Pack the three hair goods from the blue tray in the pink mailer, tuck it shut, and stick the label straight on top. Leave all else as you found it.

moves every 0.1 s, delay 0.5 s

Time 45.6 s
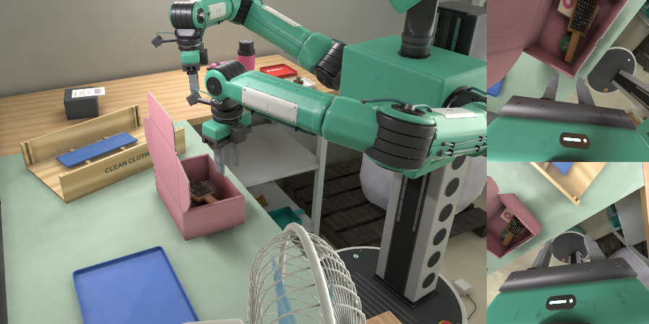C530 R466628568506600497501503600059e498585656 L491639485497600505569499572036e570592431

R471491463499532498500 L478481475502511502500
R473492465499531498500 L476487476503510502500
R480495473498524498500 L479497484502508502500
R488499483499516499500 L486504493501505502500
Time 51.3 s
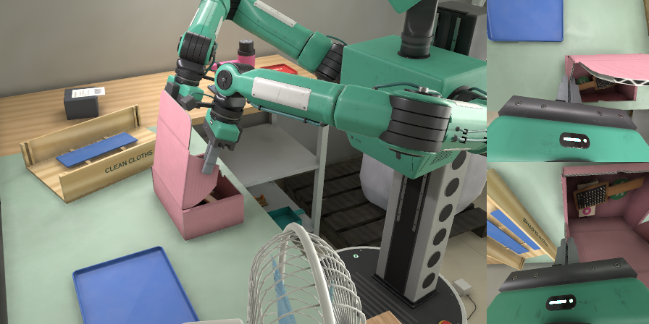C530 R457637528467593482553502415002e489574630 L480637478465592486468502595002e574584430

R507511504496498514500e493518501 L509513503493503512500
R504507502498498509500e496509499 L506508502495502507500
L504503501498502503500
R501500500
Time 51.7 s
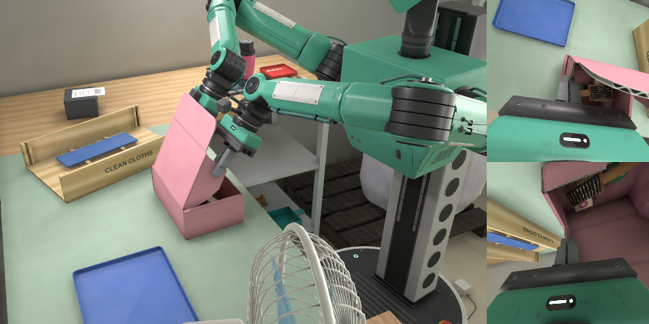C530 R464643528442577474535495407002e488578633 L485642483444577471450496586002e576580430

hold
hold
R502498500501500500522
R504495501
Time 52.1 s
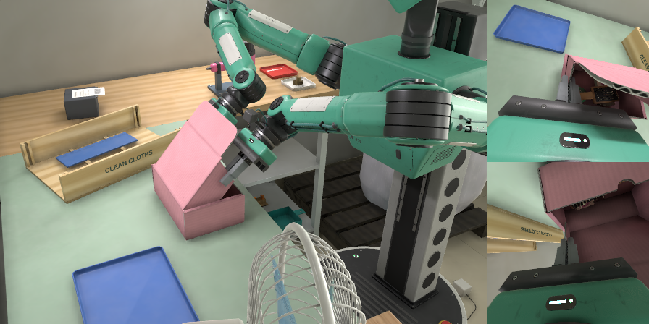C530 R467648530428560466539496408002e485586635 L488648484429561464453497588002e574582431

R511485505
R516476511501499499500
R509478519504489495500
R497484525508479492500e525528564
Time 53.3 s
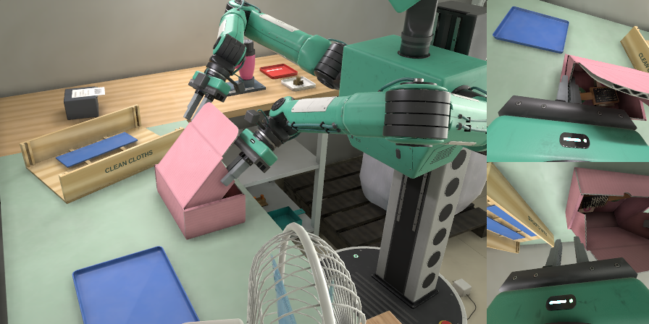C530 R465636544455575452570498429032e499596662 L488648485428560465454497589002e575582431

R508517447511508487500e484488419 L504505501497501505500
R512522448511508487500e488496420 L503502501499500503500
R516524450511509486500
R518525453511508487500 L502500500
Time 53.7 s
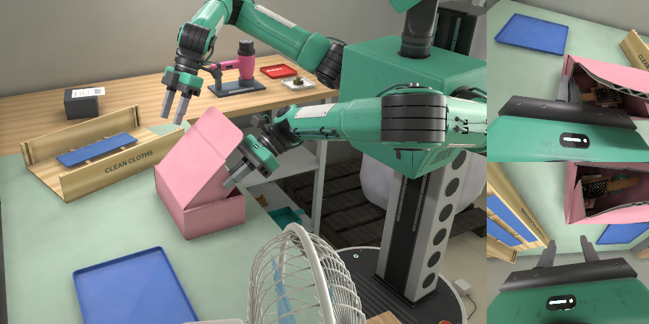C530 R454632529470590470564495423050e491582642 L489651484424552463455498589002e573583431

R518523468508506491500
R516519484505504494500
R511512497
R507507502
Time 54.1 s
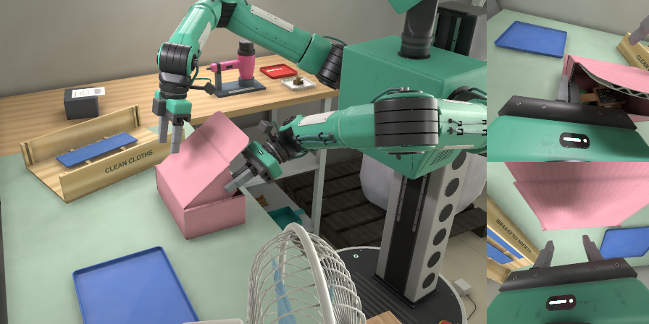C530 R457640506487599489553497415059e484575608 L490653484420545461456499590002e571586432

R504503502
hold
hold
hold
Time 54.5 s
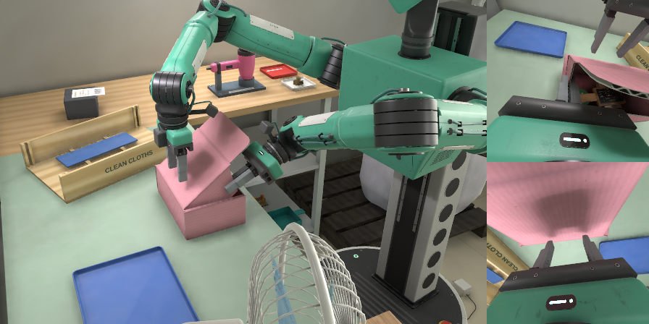C530 R464650494500600501546500411059e482579586 L490653484420545461456499590002e571586432

hold
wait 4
R503499501
R506499502 L501499500500500500522
R506499502
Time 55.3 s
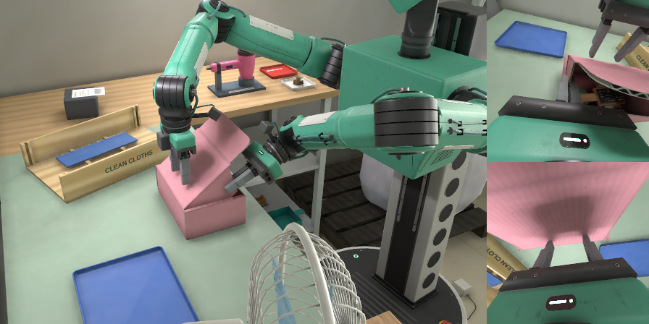C530 R465651495500600500546500411059e482580586 L490653484420545461456499590002e571586432

L503497501
L512489505
L521481509499502500500e509484498
L520482506494510497500
L515489501489518494503
L510494496487524492500
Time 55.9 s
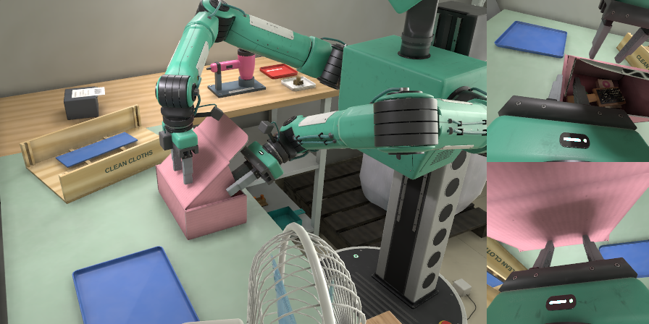C530 R466651495500600500546500411059e482580587 L490653484420545461456499590024e571586432

L508496495488527492500e536483479
L507496495491529493500e540486477
L507496496493530494504
L506495496496531497500e544512466
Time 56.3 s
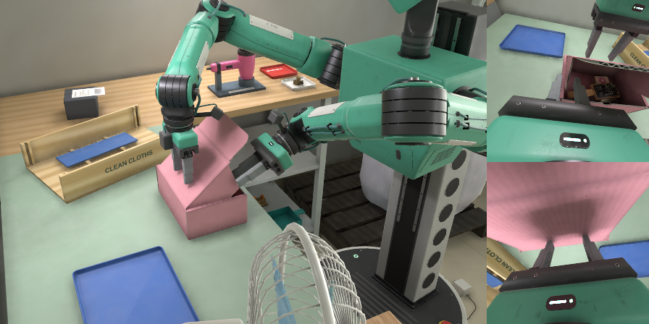C530 R466651496500600500546500411059e482580587 L496647487418545464462503592024e575580432

L504493496499531501500e543528462
L503492495502531505500e541536464
L502490497504530508503e534535472
L501489498505529512500e526530479
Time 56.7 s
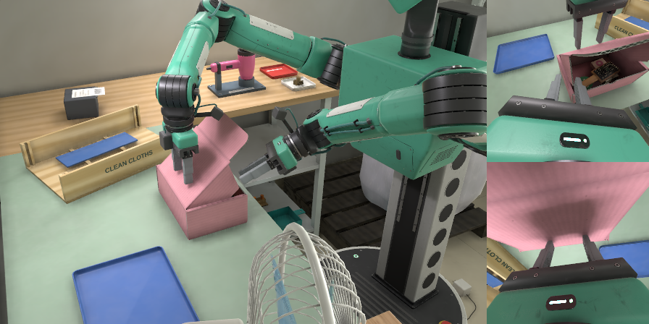C530 R466651495500600500546500411059e482580587 L500646485414550488500523597027e590573423

L500487499506527515500
L500487499506526518500
L500487500506525520500e499518495
L501487500506523522500
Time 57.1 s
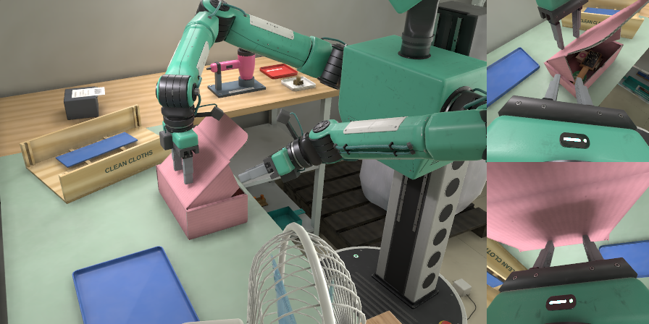C530 R466651495500600500546500411058e482580587 L501643483418551525543526586031e608581409

L501487501505522523500
L501488503504521523500
L501488505503521524500e476521504
L502489507503520525500e473514507
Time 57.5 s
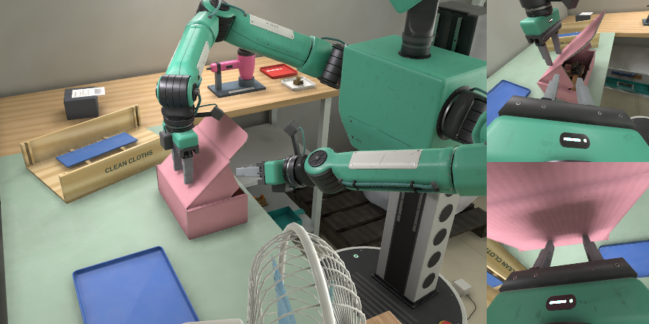C530 R466651495500600500546500411059e482580587 L501638482427531560568533565034e616590402

L503491509502518524500
L503494508501513519500
L503497506500508513500e484507506
L503498503500504506500e491501504
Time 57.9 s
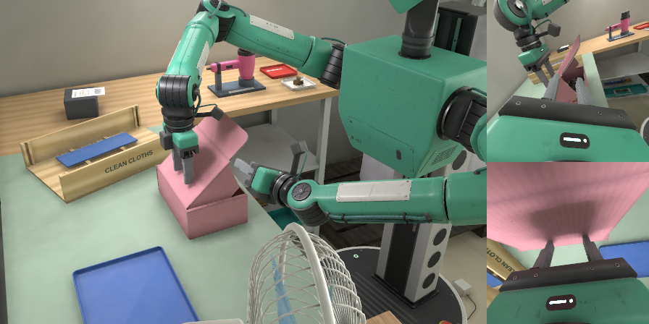C530 R466651495500600500546500411058e482580587 L501633482445505583572553545034e612601401

hold
hold
hold
hold
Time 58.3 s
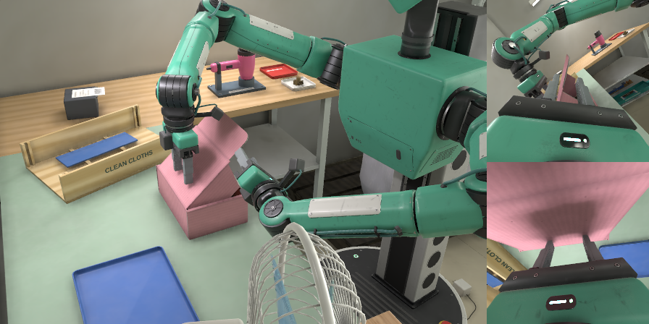C530 R466651495500600500546500411059e482580587 L502630484469489594560574529034e602607404

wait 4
R501500502 L500499502
hold
hold
hold
L498495509501499499500
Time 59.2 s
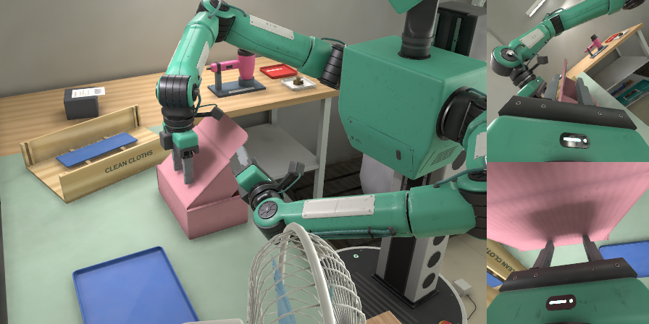C530 R466651495500600500546500411059e482580587 L503630485473487595557577527034e601607404

L495490519501498498500
L493490527501498499500
R501500501 L493493528500499500484
L496497518500500501500
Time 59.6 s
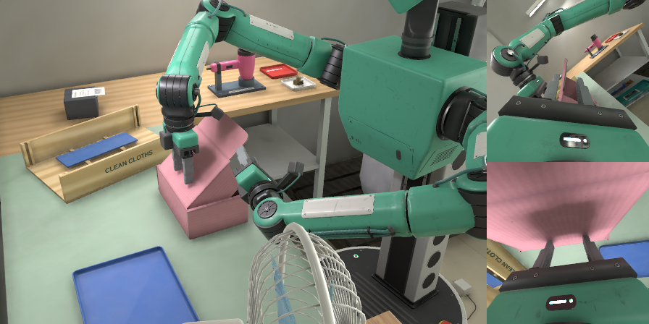C530 R466651495500600500546500411059e482580587 L502630485473487595557577527034e600607405

L500500507499500503469
L503504502495500509500e497497502
L506507502491500517500e496493503
R502500501 L507511503487500525500e497492503
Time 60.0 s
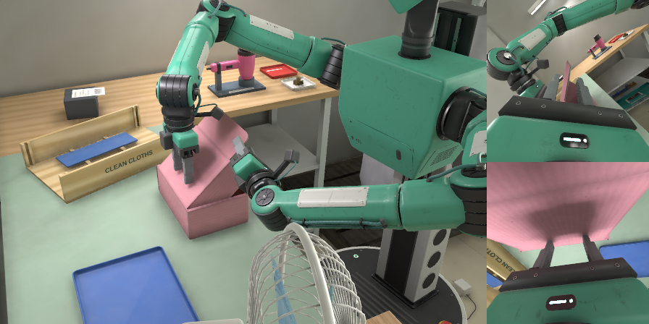C530 R466651496500600500546500411059e482580587 L500627493471486595558576529034e598606406

L507515503484499531500e496490504
R502499501500501500500 L505517503483499534500e495488505
R503499501 L503518502482500536500e496495503
L501518500482500536500e496496503
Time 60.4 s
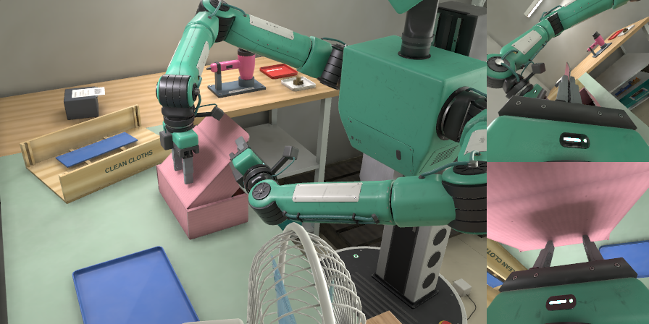C530 R466651496500600500546500411059e482580587 L500628497472488595550583525002e595606407

L499518499483500536500e495491505
R503499501 L496518498482499537500e495491505
L495515498484499533500e496496503
L497508498491500519500e498500501
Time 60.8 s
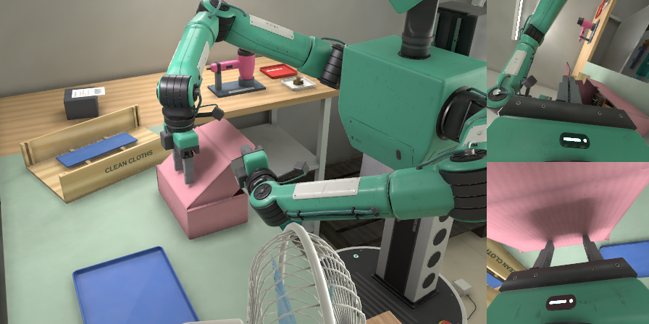C530 R467651496500600500545500411058e482580587 L502635498475498597508600504002e594601409

L501500500500500501500e498500501
L504491501509500484500e497496503
L506485503515500472500
R501500501500501500500 L505483502517500467500
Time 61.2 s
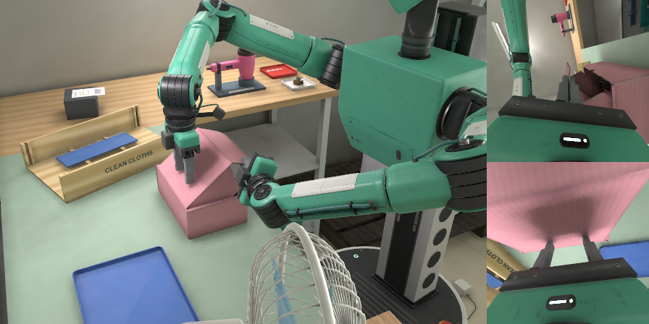C530 R467651496500600500545500411059e482580587 L501642498473510596457588479002e593598410

L504484502517500468522e498500501
L503487501512500476500e499502500
R501500500 L505492502506499485500e501498500
L512496507499497483500
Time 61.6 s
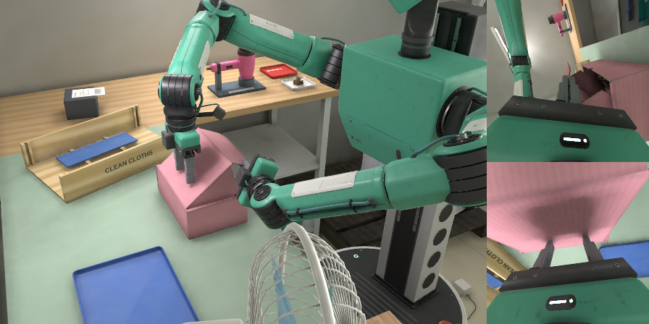C530 R467651496500600500545500411059e482579587 L502642498474509596464591482002e592596411

L520499512493495475500
L519495517489495473500
L512491519490495475500
L506491516492496480500
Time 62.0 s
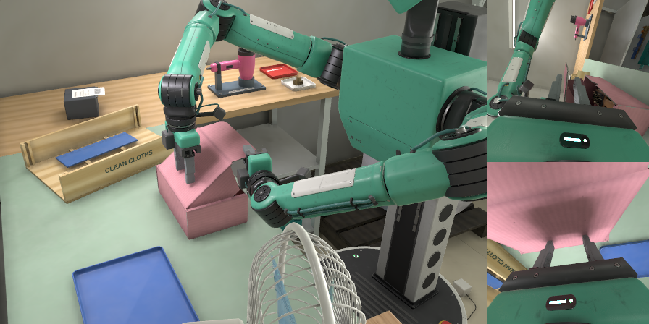C530 R467651496500600500544500410058e482579588 L503636498476500597504600501024e592594412

L503493511494497485500
L502496506
L501498502499500498500
L501499500
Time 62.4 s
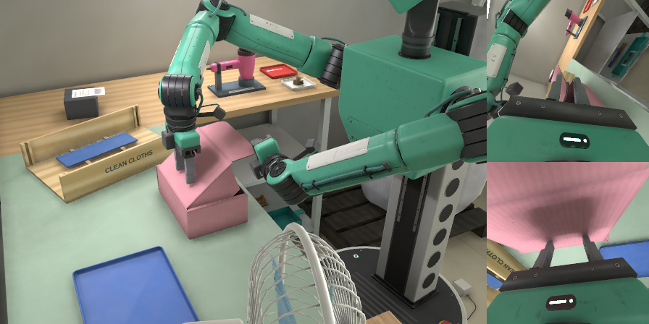C530 R467651496500600500544500410058e482579587 L510634504472519594538592493024e596579415

hold
hold
L500498500500500500486
L499498499500500500476
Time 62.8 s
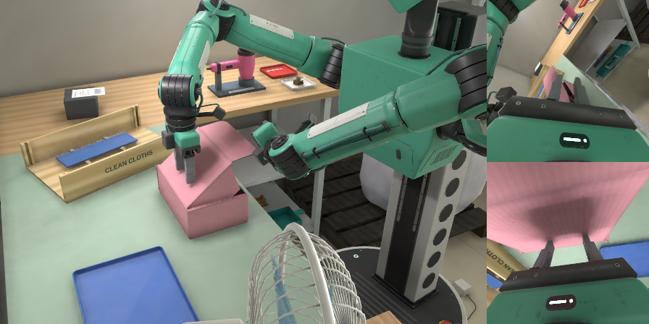C530 R467651496500600500544500410058e482579587 L511632508472530591554583489024e596565424

L497500498
R502499501 L496502498
L496508498498500504500
R501499501 L497515499496500509500
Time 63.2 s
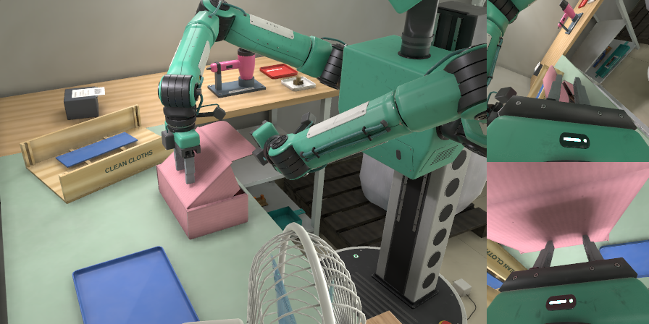C530 R467651496500600500544500410058e482579587 L511632508473530591554583489023e596564425

L497520499494500513500
L496522498493500515500
L494522496492500515500
L492522495492499515500
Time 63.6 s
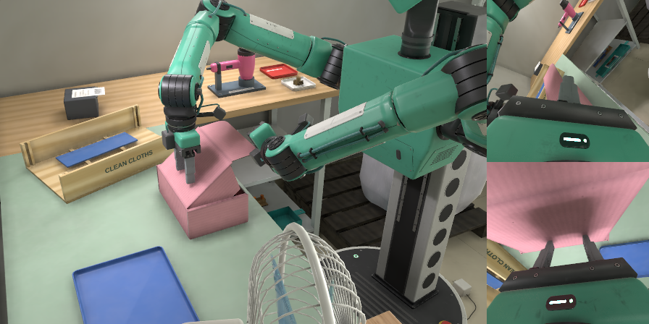C530 R467651496500600500544500410059e482579587 L509633507473530591554584488000e595565425

L489520494493499515500
L487519493494500513500
L484516492495500509500
L483513492496499506500
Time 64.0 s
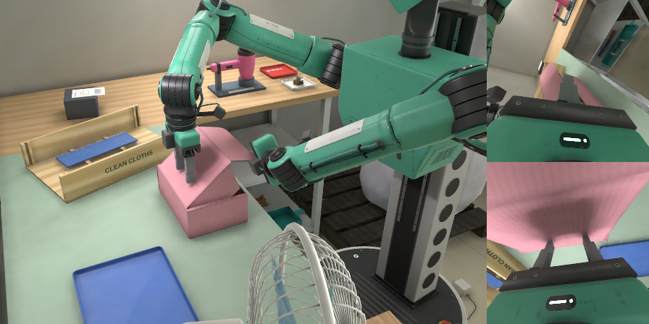C530 R467651496500600500544500410058e482579588 L507642506467533589537591480000e593571421

R502502501 L485508493
R503504501 L488505494
R505506502 L492503496500500501500
R506508502
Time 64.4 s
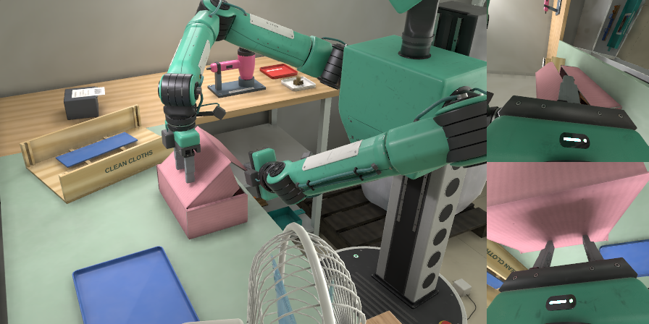C530 R467651496500600500544500410058e482579588 L502650504460534585519594472000e592581417

R506509502
R505509502
R504509502 L502499501
R504509502 L503499501
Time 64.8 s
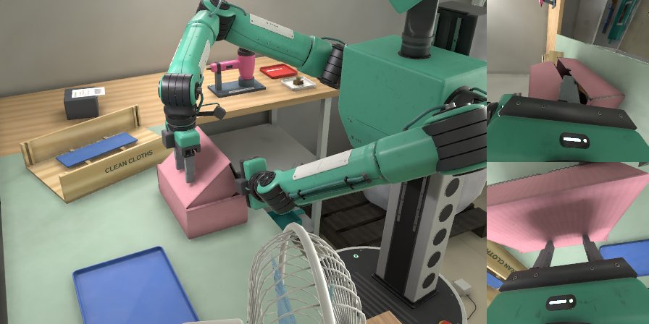C530 R467651496500600499544500410058e482579588 L497654501459534584515594469000e588585417

R503508501 L502499501
R502507501
hold
hold
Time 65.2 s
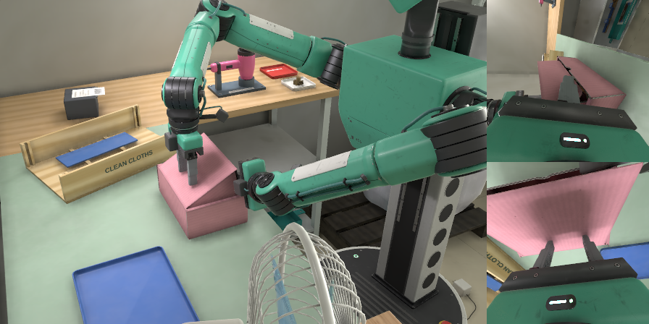C530 R469653497500600500544500410058e482580588 L496654501458534584515594469000e588586417

hold
hold
L508496503
L516492506500500500510
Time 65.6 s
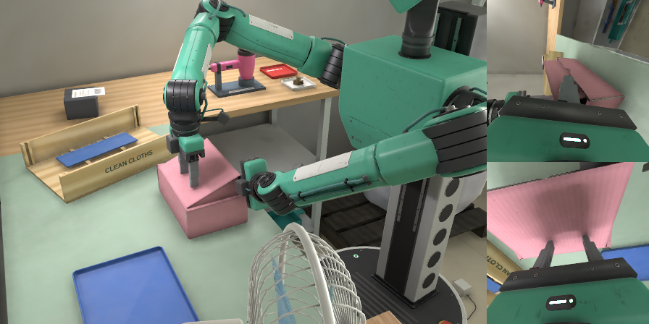C530 R469655497500600500544500410058e481580588 L497655501458534584515594469000e588586417

R502506501 L521488502500500500508
R502509502 L521484494500500500517
R502511503 L518482486
R502511503501501500500e499504496 L516480481500501500521
R501511502e500502496 L515481479
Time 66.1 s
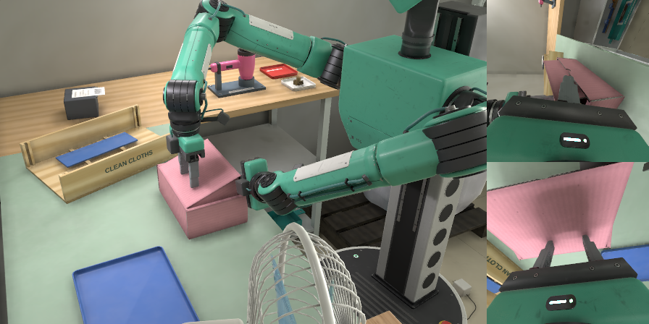C530 R469655497500600500544500410058e481581588 L498654502458534584515594469000e589586416

R501510502 L514481480500500500507
R500508502 L513482481
R500507502500500500494 L511485484
R497496506 L507490489
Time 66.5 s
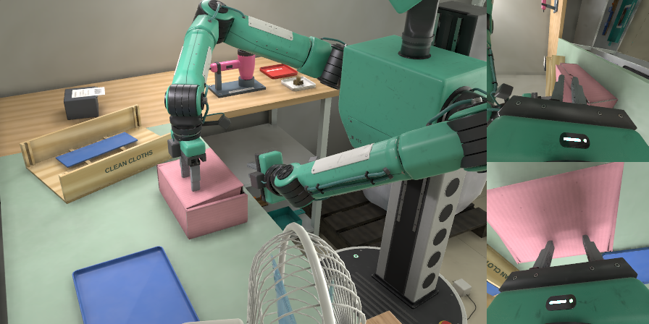C530 R470658497500600500544500410058e481582588 L506648499458534584515594470017e598581413

R494483511501500499487 L503494495
R491465515 L501497499
R490455518500500500491 L502498501500500500503
R491455518
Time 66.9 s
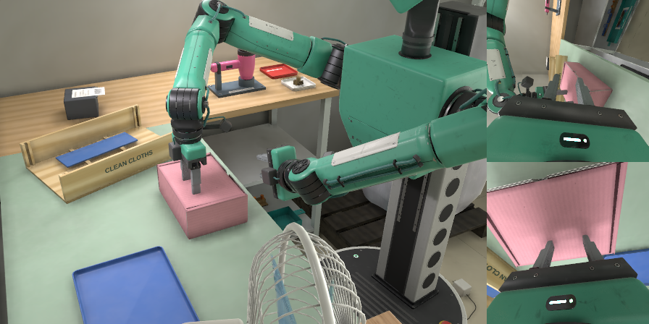C530 R470660498500600500543500410059e481581588 L512640490458534584515594470034e608574412

R491460515500500500497
R493471511
R496483507
R499491503
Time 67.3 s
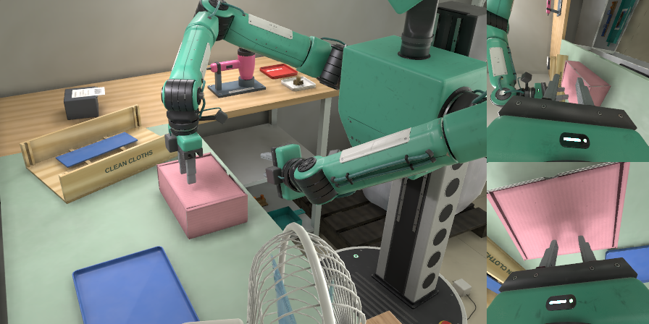C530 R467653501500600500543500410042e482579592 L514638487458534584515594470034e612572412

hold
hold
hold
R501500501
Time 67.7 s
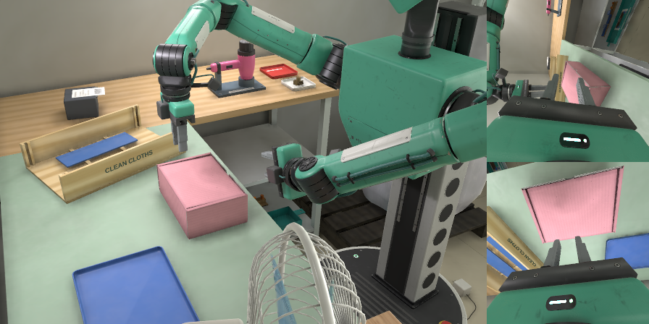C530 R464637508500600500543500410030e484574599 L514637487458534584515594470037e612572412

hold
hold
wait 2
R501500500498500499500e500500500
R500501499494500496500e499503505
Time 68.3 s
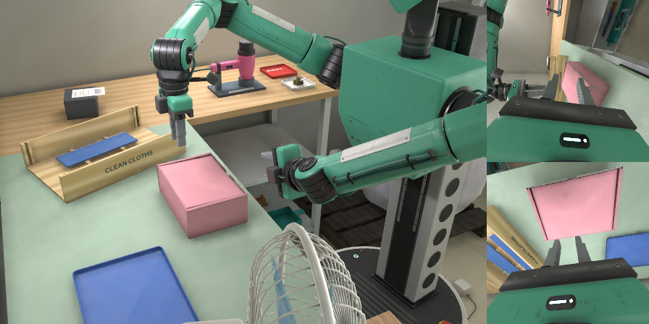C530 R463635508500600500543500410030e484573600 L514637487458534584515594470037e612572412

R498503498490500494500
R496504497486500492500e494514516
R494503495481501491500e494516522
R490500495477502490500e493521527
R486496496474504490500e494524532
R479492499470507491500e496526536
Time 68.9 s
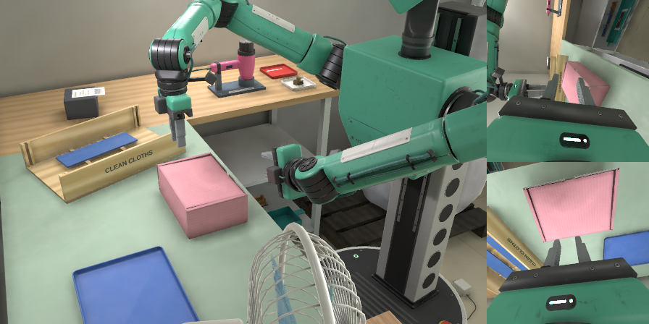C530 R463635508504600495543494410030e484573601 L514637487458534584515594470037e612572412

R469487503467510492500e499529541
R459483511466514494500e502530543
R448480521466519497500e506531546
R439479534467524499500e510533548 L501499500
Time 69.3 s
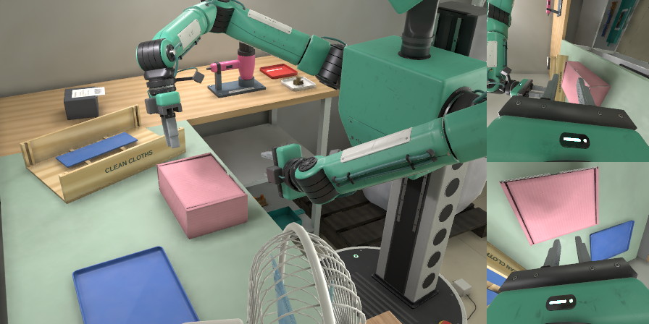C530 R459636505517593466539462416030e482580611 L514637487458534584515594470037e612572412

R431481550469528501500e515534549
R424485568472532503500e520532549
R423491585477536504500e524528547
R427497600482539503500e528525545
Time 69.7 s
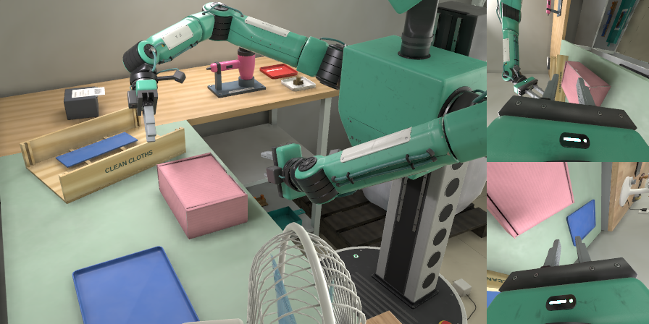C530 R444630508515564424520423439030e482591629 L514637487458534584515594470037e612572412

R435505612486541502500e531522542
R446513622490541501500e533520539
R459520627495539499500
R473524626498537497500
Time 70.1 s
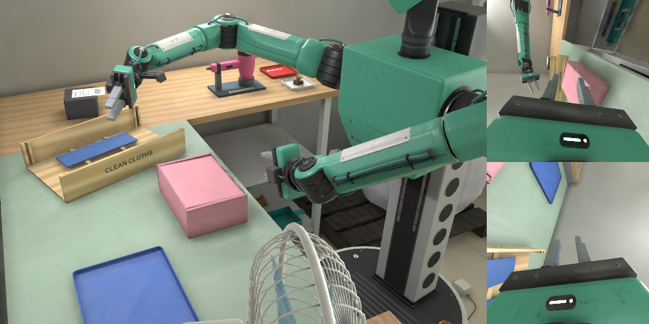C530 R412623532476525406503404474030e489605650 L514637487458534584515594470037e612572412

R486524619500535496500
R498525610501531494500
R506524599502527493500
R511521584502523494500
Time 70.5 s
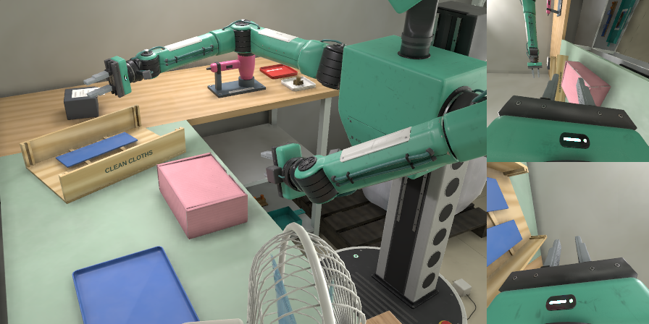C530 R386628582426509433495400493030e502615669 L514637487458534584515594470037e612572412

R513517566502519495500
R512512547502513496500
R509507529501508497500
R505502513500504498500
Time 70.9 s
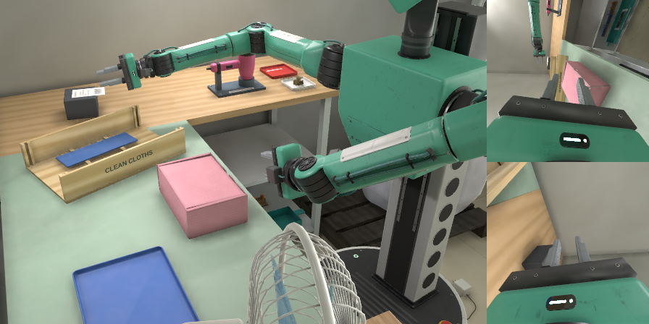C530 R380640632404515475485401498030e517620682 L514637487458534584515594470037e612572412

R502499503
hold
hold
hold
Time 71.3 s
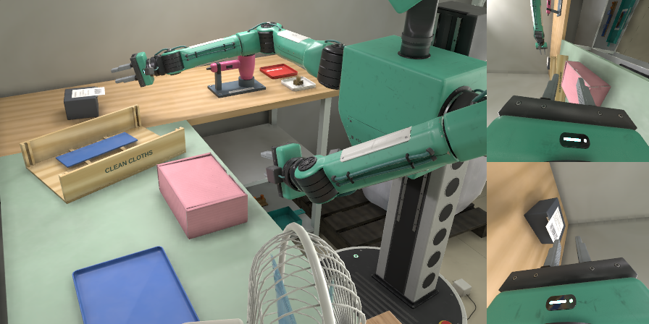C530 R385648659403523500477403500030e527622688 L514637487458534584515594470037e612572412

hold
hold
R502497498
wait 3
R497505497
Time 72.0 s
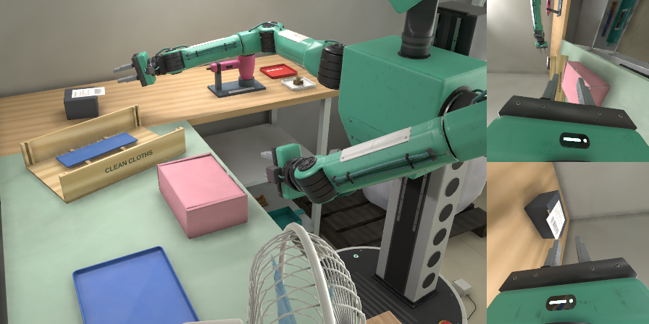C530 R386648661403524502476403501030e528622688 L514637487458534584515594470037e612572412

R492512494
R487518491
R485521491500499500500
R484518493
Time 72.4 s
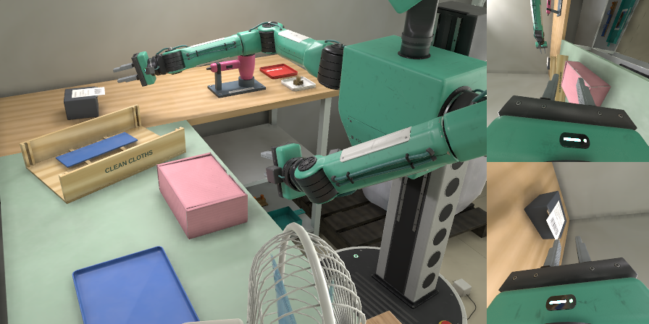C530 R386648660403524502476403501030e528622688 L514637487458534584515594470037e612572412

R484513496
R485507497
R486504499
R490501500
